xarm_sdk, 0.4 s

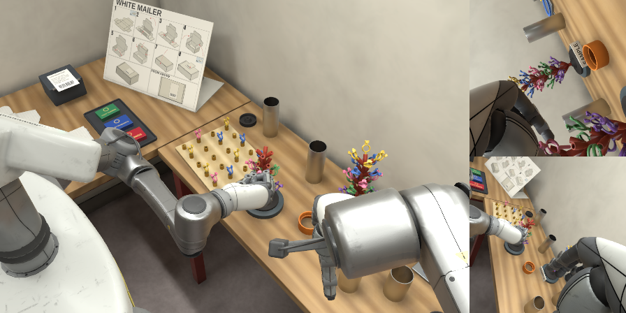R 388 -197 389, 0 0 -100, 71 70 0, 104, tips 9 -10 133, 25 112 135, 7 113 135, -11 113 131. L 560 132 160, 76 60 -25, -63 78 -3, 8, tips 16 -33 134, 17 -66 135, 7 -48 70, -11 -46 62. Base. Camera 69 -405 960, 43 56 -71, 77 -64 -3
right.set_servo_cartesian([387.7, -197.3, 388.6, -179.9, 0.1, 134.4])
right.set_gripper_position(850)
right.move_thumb(8.8, -10.0, 133.1)
right.move_index(24.9, 112.3, 134.9)
right.move_middle(6.5, 112.7, 135.3)
right.move_ring(-11.4, 113.1, 131.3)
left.set_servo_cartesian([559.5, 132.2, 160.1, -173.7, 75.3, -134.9])
left.set_gripper_position(62)
left.move_thumb(15.7, -33.2, 133.7)
left.move_index(17.1, -66.2, 135.2)
left.move_middle(7.0, -47.9, 70.0)
left.move_ring(-11.5, -45.5, 61.8)
base.move(0.0, 0.0, 0.0)

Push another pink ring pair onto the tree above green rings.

right.set_servo_cartesian([387.8, -197.1, 388.6, -179.9, 0.1, 134.4])
right.move_thumb(8.8, -9.9, 133.1)
right.move_index(24.9, 112.2, 134.9)
right.move_ring(-11.4, 113.0, 131.4)
left.set_servo_cartesian([563.8, 133.4, 157.0, -173.4, 75.8, -136.9])
left.set_gripper_position(0)
left.move_thumb(17.7, -40.2, 132.7)
left.move_index(18.0, -59.6, 133.3)
left.move_middle(7.0, -47.9, 69.9)
left.move_ring(-11.5, -45.6, 61.7)
